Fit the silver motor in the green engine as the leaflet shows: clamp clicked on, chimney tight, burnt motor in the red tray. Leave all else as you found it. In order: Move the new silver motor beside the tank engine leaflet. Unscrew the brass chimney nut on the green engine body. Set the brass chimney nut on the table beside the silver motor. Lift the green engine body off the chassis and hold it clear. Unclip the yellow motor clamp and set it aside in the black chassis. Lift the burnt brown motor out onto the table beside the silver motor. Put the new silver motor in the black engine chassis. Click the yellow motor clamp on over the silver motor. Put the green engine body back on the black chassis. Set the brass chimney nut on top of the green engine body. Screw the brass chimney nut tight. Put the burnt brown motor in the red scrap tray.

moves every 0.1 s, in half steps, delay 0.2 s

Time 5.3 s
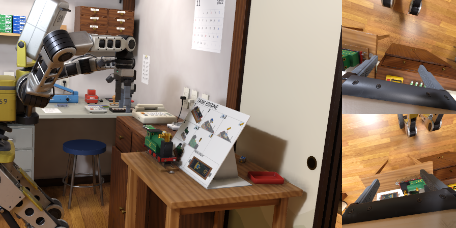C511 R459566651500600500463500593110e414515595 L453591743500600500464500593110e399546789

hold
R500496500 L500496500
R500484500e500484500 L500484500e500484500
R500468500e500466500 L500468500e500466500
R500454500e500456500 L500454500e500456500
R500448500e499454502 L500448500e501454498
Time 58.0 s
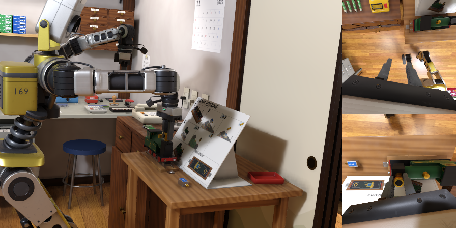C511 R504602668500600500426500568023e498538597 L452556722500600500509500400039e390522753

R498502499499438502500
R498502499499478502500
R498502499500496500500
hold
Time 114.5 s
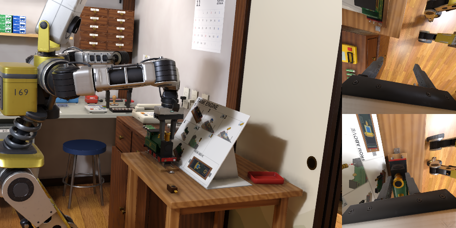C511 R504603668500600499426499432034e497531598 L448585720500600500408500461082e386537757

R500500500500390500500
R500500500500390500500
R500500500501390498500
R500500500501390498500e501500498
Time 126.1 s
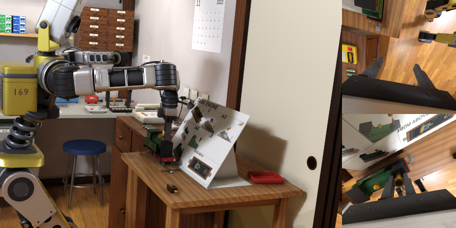C511 R504603668500600500495500400023e497533598 L448585720500600500408500461082e386537757

R500500500500610500500e497486501
R500500500500610500500
R500500500500610500500
R500500500500602500500
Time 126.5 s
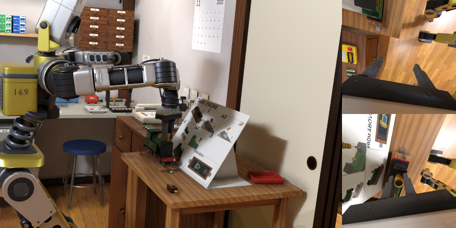C511 R504603668500600500422500437023e497531598 L448585720500600500408500461082e386537757

R500500500500564500500
hold
R500500500500504500500
hold
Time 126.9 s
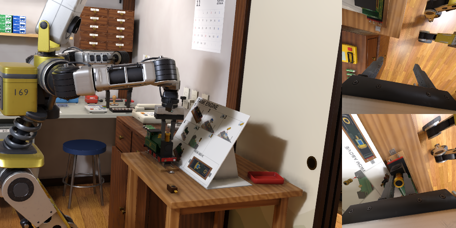C511 R504603668500600500402500481023e496530598 L448585720500600500408500461082e386537757

hold
R500500500500454500511
R500500500500406500500
R500500500500390500500
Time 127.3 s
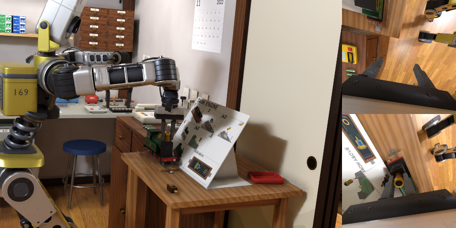C511 R504603668500600500405500468034e496531598 L448585720500600500408500461082e386537757

R500500500501390498500
R500500500501390498500
R500500500500390500500e501504498
R500500500500392500500
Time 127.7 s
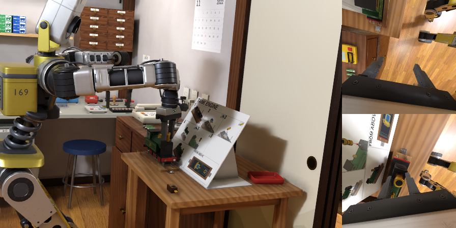C511 R504603668500600500460500408034e497533598 L448585720500600500408500461082e386537757

R500500500500390500500
R500502500500390500500
R502500501500390500500
R500500500500390500500
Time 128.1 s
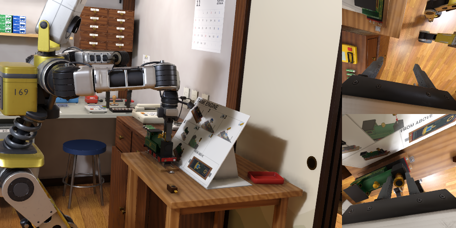C511 R504603668500600500541500409034e497534597 L448585720500600500408500461082e386537757

R500500500500390500500e500500500
R500500500500390500500
R500500500500390500500
R500500500500390500500
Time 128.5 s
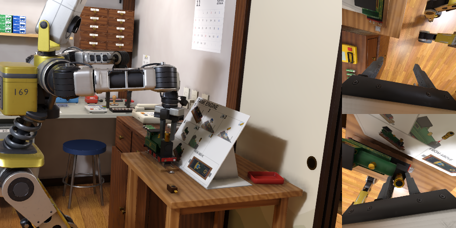C511 R504603668500600500595500469034e497535597 L448585720500600500408500461082e386537757

R500500500500390500500
R500500500500392500500
R500500500500392500500
R500500500500390500500
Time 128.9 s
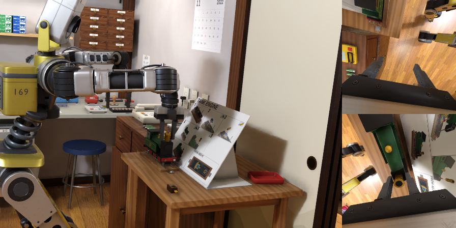C511 R504603668500600500587500549034e497537597 L448585720500600500408500461082e386537757

R500500500500390500500
R500500500500390500500e500498500
R500500500500390500500
R500500500500390500500
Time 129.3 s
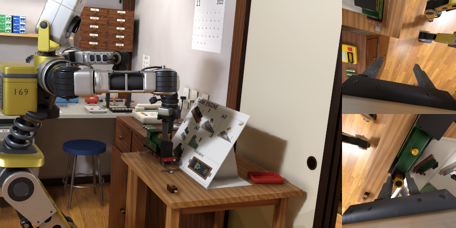C511 R504603668500600500522500598034e498538597 L448585720500600500408500461082e386537757

R500500500500390500500
R500500500500390500500
R500500500500390500500
R500500500500390500500
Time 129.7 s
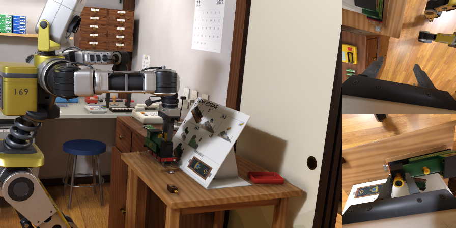C511 R504603668500600500442500581034e498539597 L448585720500600500408500461082e386537757

R500500500498398499500
R500500500498438499500
R500500500500478500500
hold
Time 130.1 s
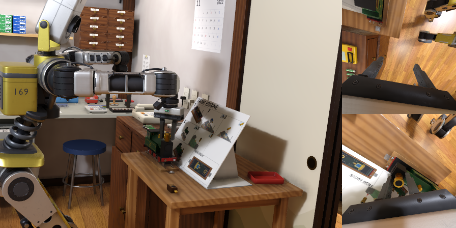C511 R504603668500600500404500527034e498539597 L448585720500600500408500461082e386537757

hold
R500500500500548500466e499490502
R500500500500594500500
R500500500500608500500
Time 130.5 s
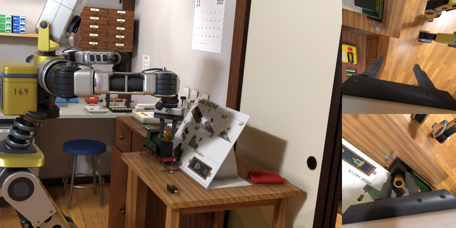C511 R504603668500600500408500538024e498539597 L448585720500600500408500461082e386537757

R500500500500608500500
R500500500500610500500
R499500502500610500500
R499500502500610500500
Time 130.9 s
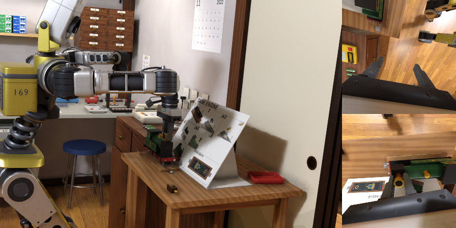C511 R504603668500600500465500594023e498538597 L448585720500600500408500461082e386537757

R499500502500610500500
R499500502500610500500e499492502
R499500502500610500500
R499500502500610500500
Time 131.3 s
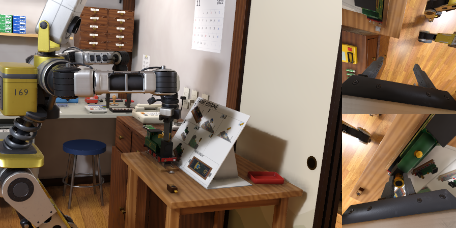C511 R504603668500600500546500589023e497537597 L448585720500600500408500461082e386537757

R499500502500610500500
R499500502500610500500
R499500502500610500500e498488504
R499500502500610500500
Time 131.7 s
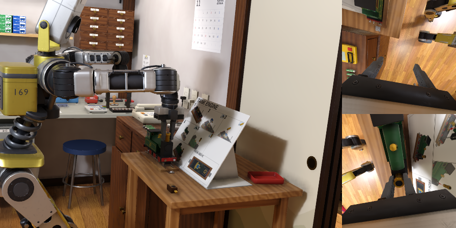C511 R504603668500600500597500525023e497537597 L448585720500600500408500461082e386537757

R499500502500610500500
R499500502500610500500
R499500502500610500500
R499500502500610500500
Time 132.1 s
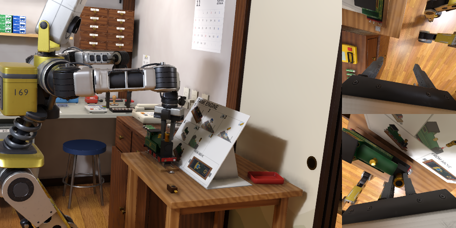C511 R504603668500600500583500445023e497535597 L448585720500600500408500461082e386537757

R499500502500610500500
R499500502500610500500
R500500500500610500500
R500500500500610500500e498486504
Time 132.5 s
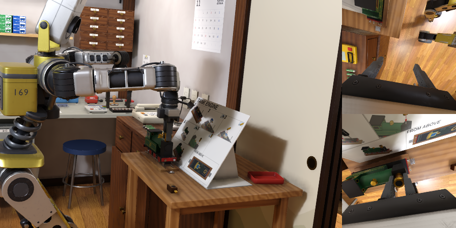C511 R504603668500600500515500401023e497534597 L448585720500600500408500461082e386537757

R500500500500610500500
R500500500500610500500
R500500500500610500500
R500500500500610500500
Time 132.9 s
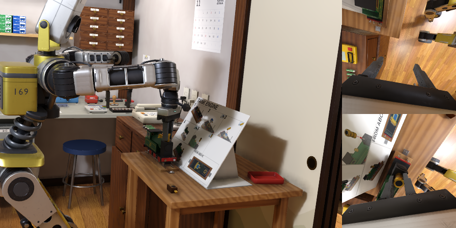C511 R504603668500600500437500423023e497532598 L448585720500600500408500461082e386537757

R500500500500602500500
R500500500500564500500
hold
hold
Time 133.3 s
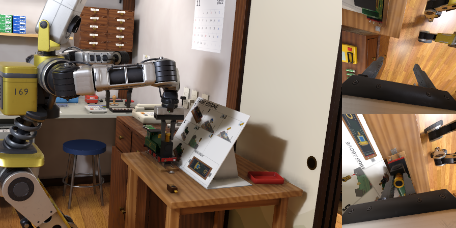C511 R504603668500600500402500480023e497531598 L448585720500600500408500461082e386537757

hold
R500500500500456500511
R500500500500412500500
R500500500500398500500
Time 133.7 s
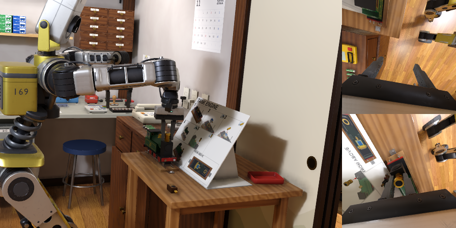C511 R504603668500600500405500469034e497531598 L448585720500600500408500461082e386537757

R500500500500398500500
R500500500500396500500e499498502
R500500500500396500500
R500498500500396500500
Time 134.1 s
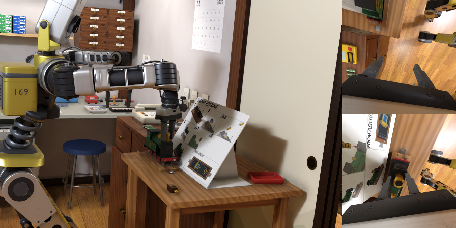C511 R504603668500600500455500411034e497532598 L448585720500600500408500461082e386537757

R500500500500396500500
R500500500500396500500
R500500500500398500500
R500500500500398500500
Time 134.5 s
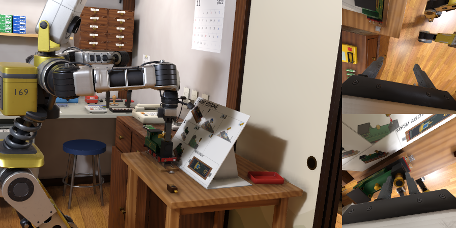C511 R504603668500600500531500405034e497534598 L448585720500600500408500461082e386537757

R500500500500396500500
R500500500500396500500
R500500500502396501500
R500500500502396501500
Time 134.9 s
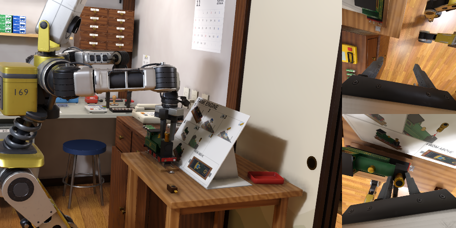C511 R504603668500600499589500455034e497536597 L448585720500600500408500461082e386537757

R500502500500396500500e500500500
R500500500500398500500
R500500500500398500500
R500502500500396500500
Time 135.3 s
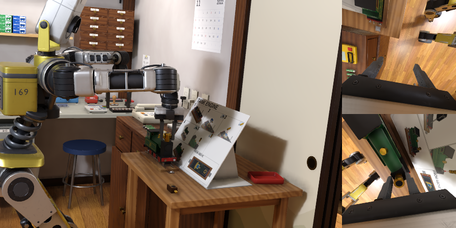C511 R504603668500600500595500531034e497536597 L448585720500600500408500461082e386537757

R500500500500396500500
R500498500500396500500
R500500500500396500500
R500500500500398500500
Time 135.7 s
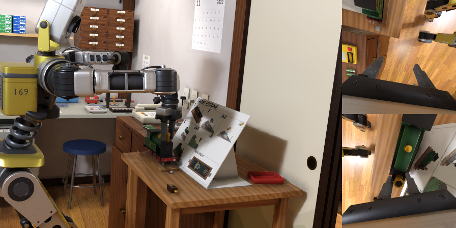C511 R504603668500600500545500590034e498538597 L448585720500600500408500461082e386537757

R500500500500398500500e500500500
R500500500500396500500
R500500500500402500500
R500500500500440500500
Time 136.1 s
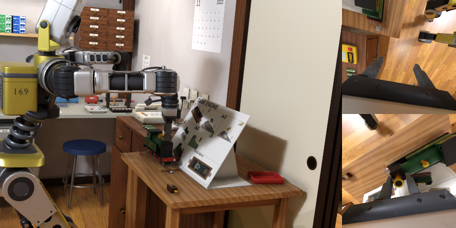C511 R504603668500600500468500595034e498538597 L448585720500600500408500461082e386537757

R500500500500480500500
hold
hold
R500500500500544500466
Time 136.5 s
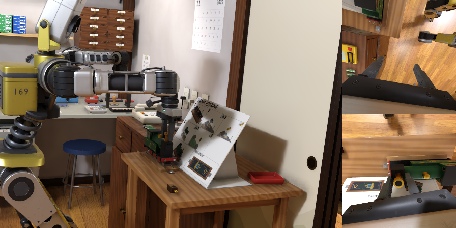C511 R504603668500600500444500583034e498539597 L448585720500600500408500461082e386537757

R500500500500588500500
R500500500500604500500e499492502
R499500502500604500500
R499500502500604500500
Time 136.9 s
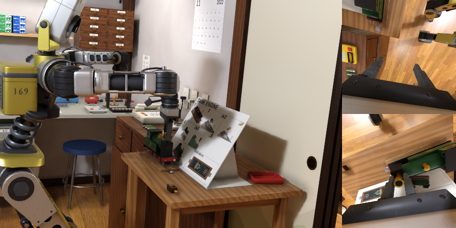C511 R504603668500600500493500600023e498538597 L448585720500600500408500461082e386537757

R500500500500604500500
R500500500500604500500
R500500500500604500500
R499500502500604500500e498488504
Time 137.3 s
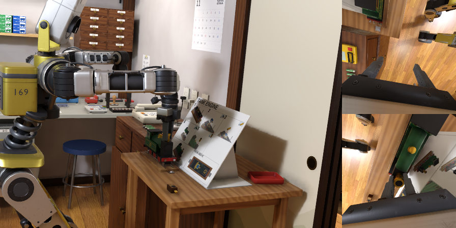C511 R504603668500600500566500575023e497538597 L448585720500600500408500461082e386537757

R499500502500604500500
R500500500500604500500
R500500500500604500500
R500500500500604500500
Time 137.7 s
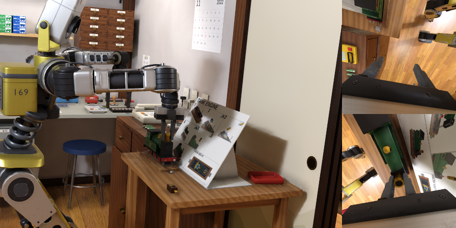C511 R504603668500600500600500506023e497536597 L448585720500600500408500461082e386537757

R500500500500604500500
R499500502500604500500
R499500502500604500500
R500500500500604500500
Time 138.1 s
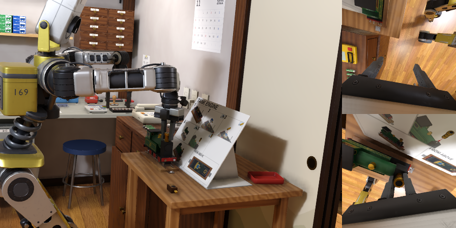C511 R504603668500600500574500433023e497535597 L448585720500600500408500461082e386537757

R500500500500604500500e498486504
R500500500500604500500
R500500500500604500500
R499500502500604500500
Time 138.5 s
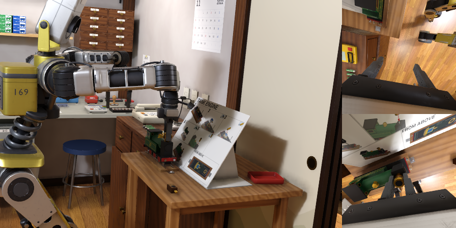C511 R504603668500600500505500400023e497533598 L448585720500600500408500461082e386537757

R499500502500606500500
R499500502500606500500
R500500500500600500500
R503500499500564500500
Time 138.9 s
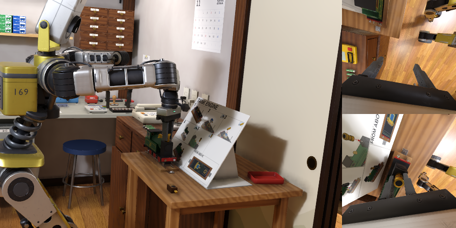C511 R504603668500600500433500426024e497532598 L448585720500600500408500461082e386537757

hold
hold
hold
R501500498500502500527
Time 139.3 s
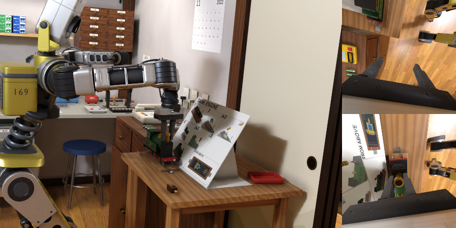C511 R504603668500600500416500446023e497532598 L448585720500600500408500461082e386537757

hold
R500500500500502500500
hold
hold
hold
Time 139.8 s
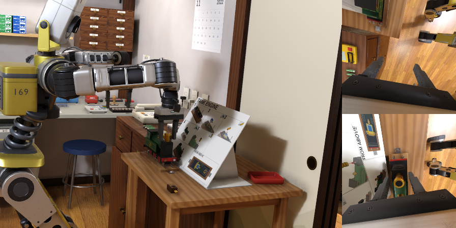C511 R504603668500600500415500447050e497532598 L448585720500600500408500461082e386537757

hold
R500490500e499486502 L500490500e500486500
R500474500e499470502 L500474500e500470500
R500458500e499460502 L500458500e500458500
R500450500e500456500 L500450500e500456500
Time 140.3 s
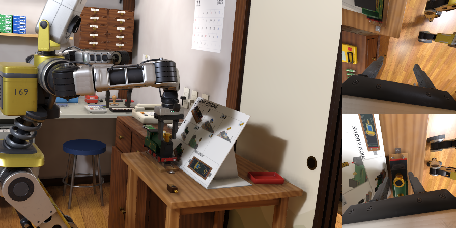C511 R504601668500600500415500447050e497528598 L448583720500600500408500461082e386534757

R500450500e500456500 L500450500e500456500
R500456500e500458500 L500458500e500458500
R500466500e499462502 L500466500e500462500
R500478500e501470503 L500478500e500470500
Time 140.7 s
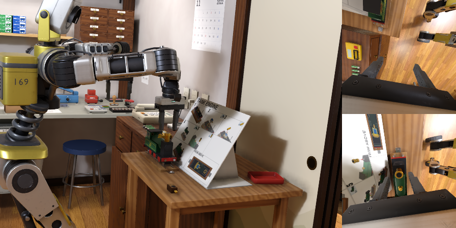C511 R504591668500600500415500447050e497519598 L448572720500600500408500461082e386524757

hold
hold
hold
R500498500
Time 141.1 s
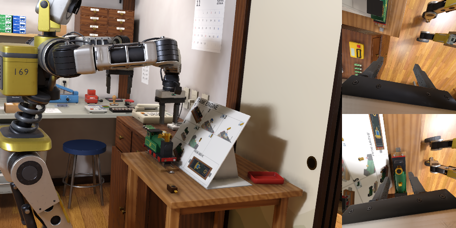C511 R504587668500600500415500447050e497515598 L448569720500600500408500461082e386520757

hold
B500500498
B501500494
B503500487
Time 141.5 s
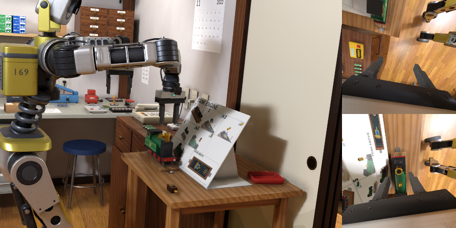C511 R504587668500600500415500447050e497515598 L448569720500600500408500461082e386520757

B505500479
L503500499 B506500471
R501500498 B507500465
B508499458
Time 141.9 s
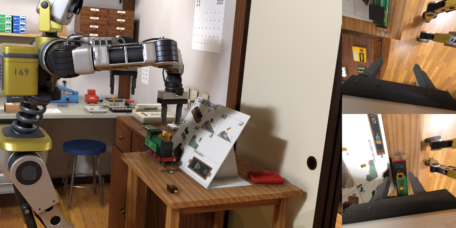C511 R508587661500600500412500453050e496515592 L455569717500600500406500467082e396520757

B510499452
B511500446
B512500440
R500500500 L500500500 B513499435
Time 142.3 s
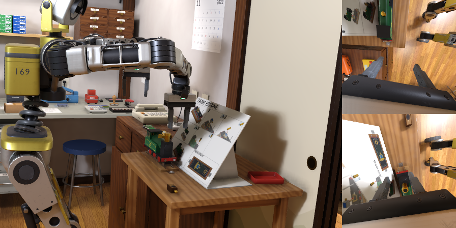C511 R515587645500600500406500466050e493515578 L471569708500600500402500481082e418520756

B514499431
B514499427
B515499424
R498500499 B516499421
